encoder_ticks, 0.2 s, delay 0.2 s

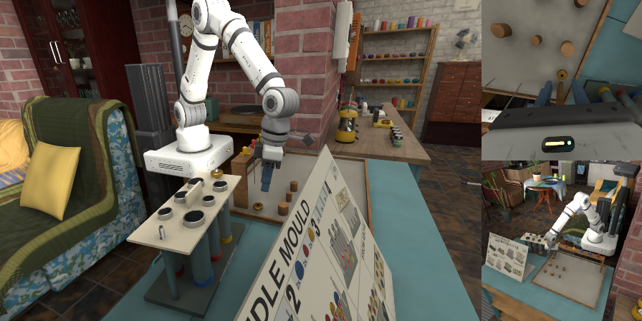R joints 30 31 103 -9 53 -43, 484 -280 96, -16 -6 -98, 33 -95 0, 38. Torso joints 502. Base. Camera 667 -841 416, -38 84 -39, 92 40 -5
2391,2402,3216,1941,2653,1558,38,502,0,0,2048

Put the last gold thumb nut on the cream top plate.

2393,2413,3225,1937,2633,1561,38,502,0,0,2048
